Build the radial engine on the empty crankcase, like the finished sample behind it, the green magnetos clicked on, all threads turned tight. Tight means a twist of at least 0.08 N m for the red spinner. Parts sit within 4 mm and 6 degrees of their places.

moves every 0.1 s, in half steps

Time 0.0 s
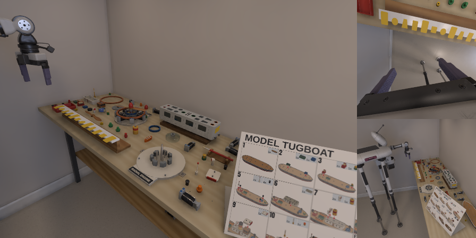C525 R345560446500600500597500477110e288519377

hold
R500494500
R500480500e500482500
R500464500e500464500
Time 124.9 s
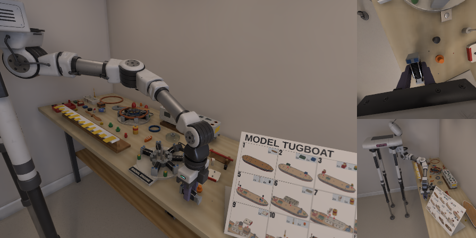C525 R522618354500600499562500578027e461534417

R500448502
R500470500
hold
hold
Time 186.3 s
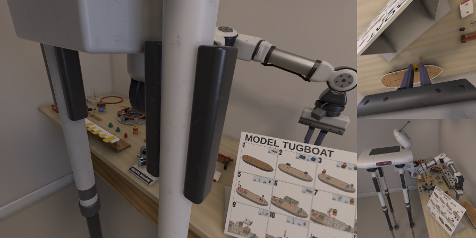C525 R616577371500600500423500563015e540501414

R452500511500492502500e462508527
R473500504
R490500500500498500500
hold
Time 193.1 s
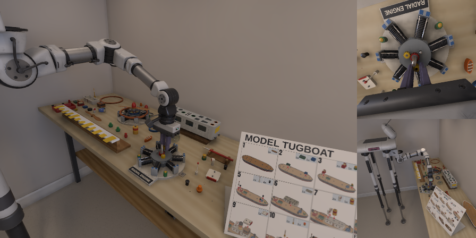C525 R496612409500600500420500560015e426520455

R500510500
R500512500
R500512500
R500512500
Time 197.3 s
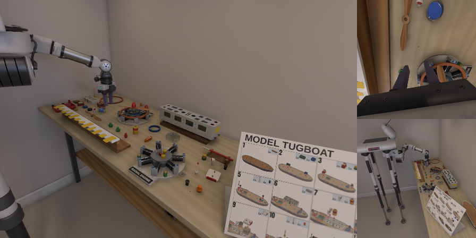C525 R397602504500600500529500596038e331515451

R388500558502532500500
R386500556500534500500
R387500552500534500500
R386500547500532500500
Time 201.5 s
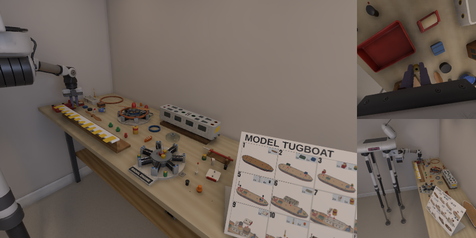C525 R333619527500600500579499561015e317533442

R500448500
R500470502
hold
hold
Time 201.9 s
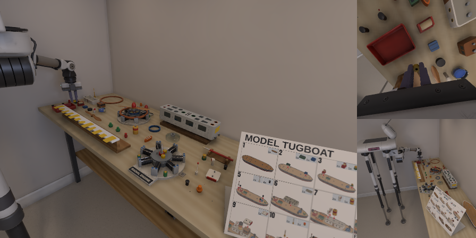C525 R333612527501600500579500561015e317529441

hold
R511496492500504500500
R525494480500510500500
R544494464500520500500
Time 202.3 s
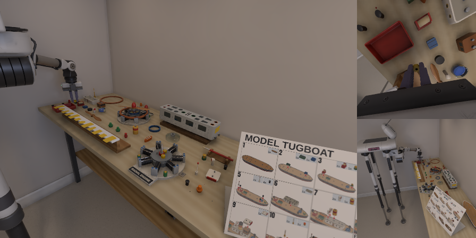C525 R335611525501600500581499559015e316528440

R560498448500528500500
R581500433500536500500
R595500423500542500500
R601498418500544500500
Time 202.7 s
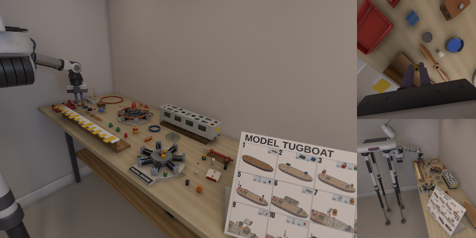C525 R349611515500600500592499540015e312524435

R602500416498544500500
R602500416498546500500
R602500416498546500500
R601500418500544500500
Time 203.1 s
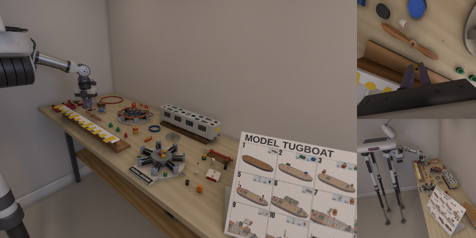C525 R374611495500600500600500504015e312521436

R601500418500544500500
R601500418500546500500
R601500418500546500500
R601500418498544498500e542508541
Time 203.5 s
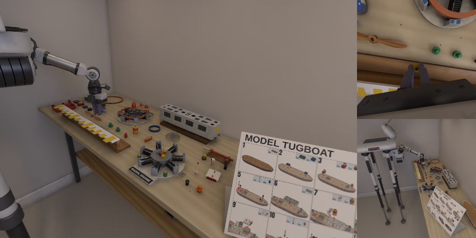C525 R396611478500600500596501471015e319519442

R601500418498544498500e554512547
R601500418500544500500e565512552
R599500418500544500500
R599500418500544500500
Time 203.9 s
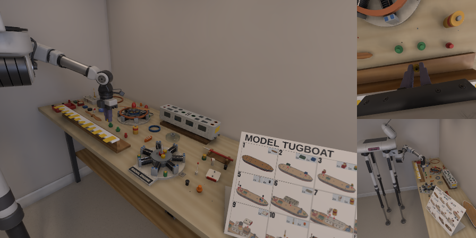C525 R415611463500600500583500445015e332521453

R601500418500546500500
R601500418500546500500
R601500418498544500500
R601500418500544500500e624524535
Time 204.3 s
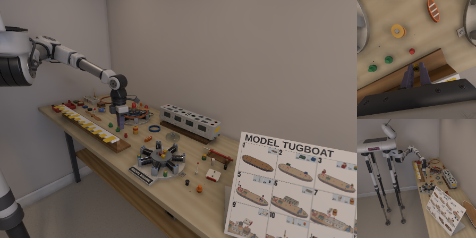C525 R439611443499600500557500418015e356523464

R601500420500544498500
R601500420500544498500
R601500420500544500500
R601500418500546500500
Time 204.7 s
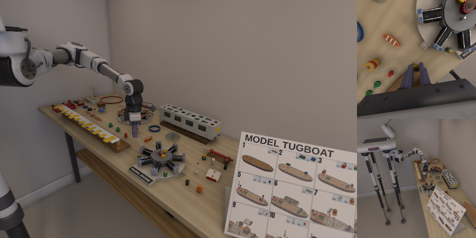C525 R461611426499600500527501404015e385527467

R599500420498544498500
R588500428498540498500
R576498439500534500500
R560498452500526500500e575512475
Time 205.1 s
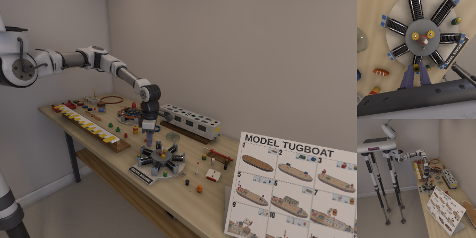C525 R479611412500600500501500400015e410529463

R544500464500518498500
R525504480500512498500
R511504492
R505504497
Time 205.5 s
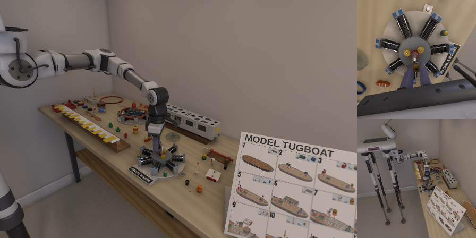C525 R487611405500600500488500401015e418531460

hold
hold
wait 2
R502502500
R504504501
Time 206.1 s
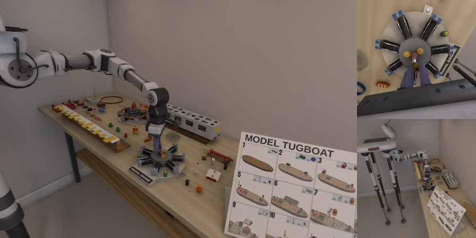C525 R488612405500600500488500401015e418531460

R504508501
R504510501
R502510500
R500512500
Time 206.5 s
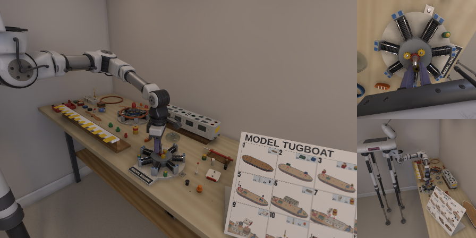C525 R488614405500600501488501401015e419532459

R500512500
R500512500
R500514500
R500514500
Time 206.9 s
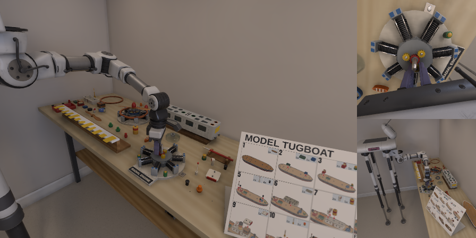C525 R488617405500600500488500401015e419533459

R500512500
R500510500
hold
R500502500
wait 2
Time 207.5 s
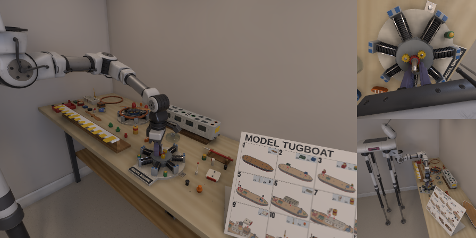C525 R488618405500600501488501401015e419534459

R500502500498500500510
R500502500498500500508
R500502500500500500500
hold
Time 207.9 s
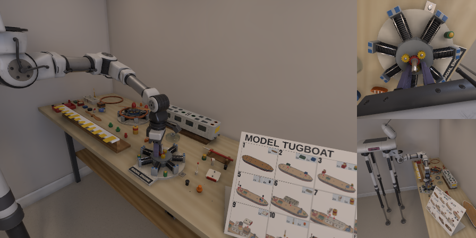C525 R488618405500600500488500401023e419535459

R500494502
R500480500
R497466510500496500500
R488460526500490500500
